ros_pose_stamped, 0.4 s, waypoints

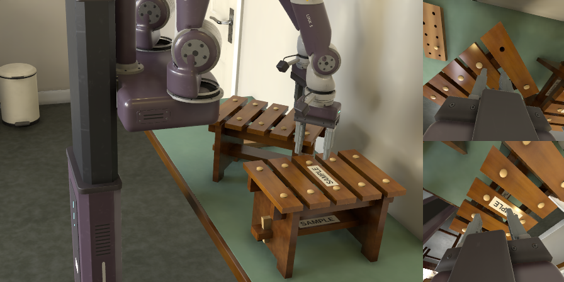R 321 -300 253, 0 0 -100, 72 -70 0, 56. L 451 -4 236, 0 0 -100, 0 -100 0, 30. Base. Camera -352 -1385 842, 33 85 -42, 94 -34 5
right_pose: {position: {x: 0.3212, y: -0.2995, z: 0.2527}, orientation: {x: 0.922, y: 0.388, z: 0.001, w: 0.001}}
right_gripper: {position: 0.0564}
left_pose: {position: {x: 0.4511, y: -0.0043, z: 0.2360}, orientation: {x: -1.000, y: 0.000, z: 0.001, w: 0.001}}
left_gripper: {position: 0.0300}
base: {forward: 0.0000, left: 0.0000, turn_left: 0.000}

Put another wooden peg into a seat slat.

right_pose: {position: {x: 0.3209, y: -0.2994, z: 0.2528}, orientation: {x: 0.922, y: 0.388, z: 0.001, w: 0.001}}
left_pose: {position: {x: 0.5035, y: 0.1520, z: 0.2224}, orientation: {x: -1.000, y: 0.000, z: 0.003, w: 0.004}}
base: {forward: 0.0002, left: -0.0001, turn_left: 0.000}
